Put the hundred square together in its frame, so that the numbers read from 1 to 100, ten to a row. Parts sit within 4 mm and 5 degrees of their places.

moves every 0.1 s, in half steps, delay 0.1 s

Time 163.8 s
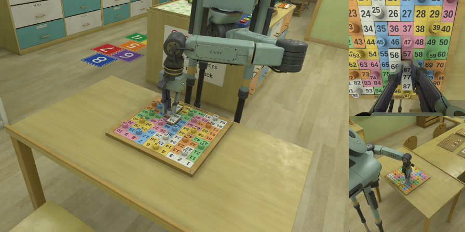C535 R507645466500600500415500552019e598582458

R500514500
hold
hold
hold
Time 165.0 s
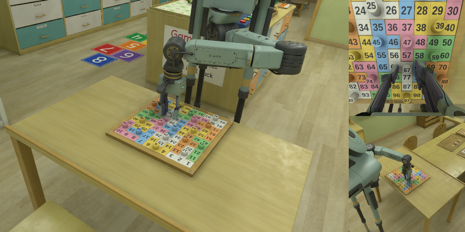C535 R507647466500600500415500552040e598583458

R501462498
R501444498
R501442498
R501456498
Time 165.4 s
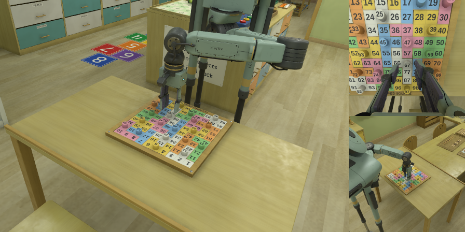C535 R508638465500600500415500552040e598578459

R502456492
R503438484
R504418478
R505406476
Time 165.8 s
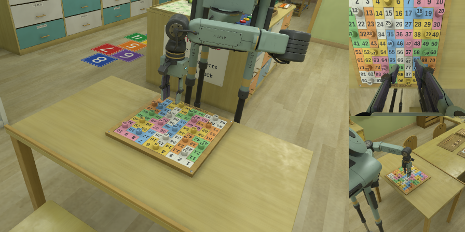C535 R508627463500600500415500552040e598575460

R506408479e495466509
R506416481
R503434484
R501458490
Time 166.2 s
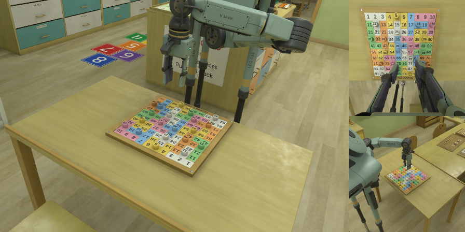C535 R509608458500600500414500552040e598566462

R500480494
hold
hold
hold
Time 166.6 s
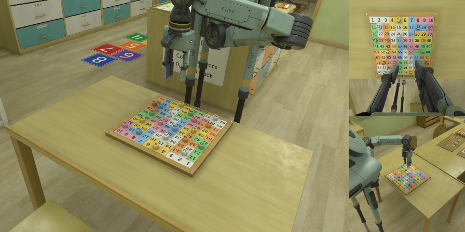C535 R509605458500600500415500552040e597565463

hold
hold
hold
hold
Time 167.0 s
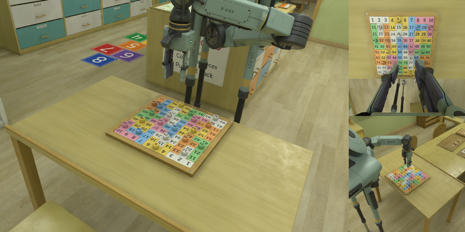C535 R509605458500600500415500552040e597565463

hold
hold
hold
hold
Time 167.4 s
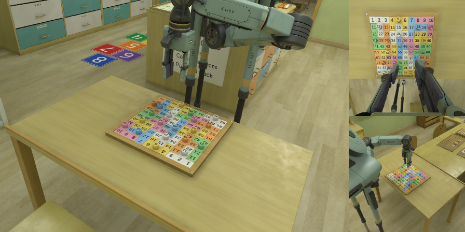C535 R509605458500600500415500552040e597565463

done
